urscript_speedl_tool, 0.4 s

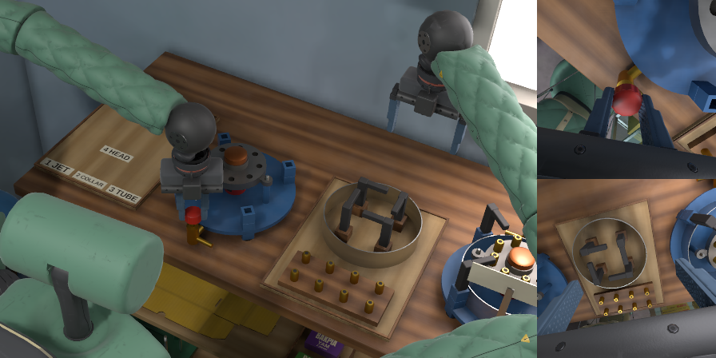R 317 930 1113, 0 100 0, 88 0 -47, 110. L -98 1100 1068, 0 100 0, 100 0 6, 30. Camera 1188, 3 69 73, 100 -4 0

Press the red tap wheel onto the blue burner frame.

speedl(in_tool([0.000, -0.001, 0.000, 0.00, 0.00, 0.00]), a=5) # right
rq_move(0) # right
speedl(in_tool([0.003, -0.002, 0.006, 0.00, 0.00, 0.00]), a=5) # left
rq_move(255) # left
